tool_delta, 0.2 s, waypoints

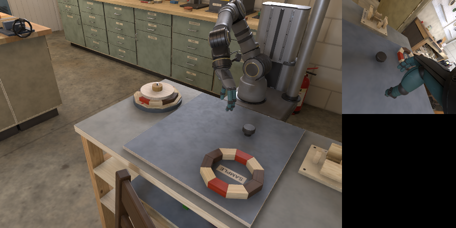R 198 428 734, -1 100 0, 17 0 -99, 62, tips 12 2 105, 18 77 105, 4 77 105. Base. Camera 535, 1 55 84, 100 -1 0

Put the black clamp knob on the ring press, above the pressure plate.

R552555515499501498500t500500500i500500500m500500500 B500500500
